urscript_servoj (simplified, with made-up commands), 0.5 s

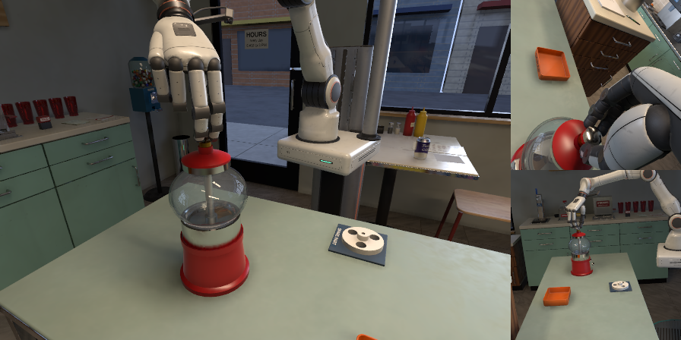R joints 2 24 78 16 75 -98, 700 103 330, 1 0 -100, 47 88 0, 22, tips 21 45 176, 34 89 178, 8 88 177, -15 61 80, -31 59 72. Torso joints 589. Base. Camera 1019 505 450, -70 -61 -38, -65 76 -1
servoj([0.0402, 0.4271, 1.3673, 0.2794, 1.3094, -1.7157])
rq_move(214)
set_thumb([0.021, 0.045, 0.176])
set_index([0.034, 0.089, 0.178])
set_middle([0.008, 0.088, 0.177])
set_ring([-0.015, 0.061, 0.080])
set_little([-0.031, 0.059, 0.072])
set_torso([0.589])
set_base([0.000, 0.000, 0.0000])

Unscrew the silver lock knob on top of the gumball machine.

servoj([0.0315, 0.7791, 0.8153, -0.0861, 2.0961, -2.5074])
rq_move(242)
set_thumb([0.022, 0.067, 0.169])
set_index([0.032, 0.079, 0.175])
set_middle([0.008, 0.079, 0.174])
set_ring([-0.015, 0.061, 0.079])
set_little([-0.030, 0.059, 0.073])
set_base([0.000, 0.000, 0.0001])
